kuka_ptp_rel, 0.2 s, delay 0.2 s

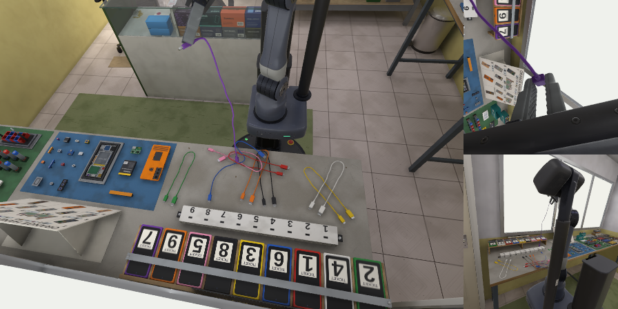R joints 29 2 43 9 82 -137, 438 -175 611, 77 -26 -59, 63 46 62, 15. Torso joints 463. Base. Camera 898 9 908, -52 -15 -84, -15 99 -8

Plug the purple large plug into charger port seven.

PTP_REL {A1 0.19, A2 0.15, A3 -0.38, A4 0.15, A5 0.25, A6 -0.09}
GRIP(0.4)
